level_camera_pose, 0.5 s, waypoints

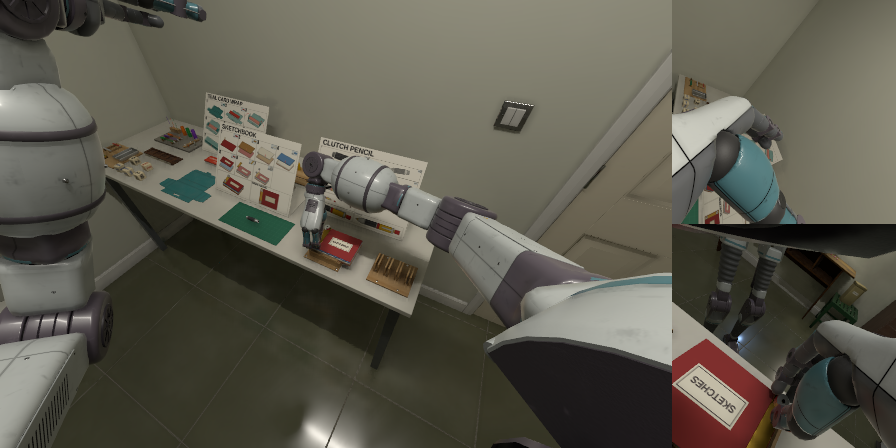R -68 670 569, 0 100 0, -32 0 -95, 13, tips 21 40 154, 34 73 155, 9 74 155. L -277 58 551, 59 30 75, 79 -4 -61, 119, tips 21 14 152, 30 -130 154, 6 -130 154. Base. Head -22 46. Camera 749, 0 72 69, 100 0 0
R483667392500600500468500405013t500500500i500500500m500500500 L431514388559530575579496439119t500500500i500500500m500500500 B500500500 E500500

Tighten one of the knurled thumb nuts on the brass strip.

R483668392500600500461500408000t503529489i497487495m499485493
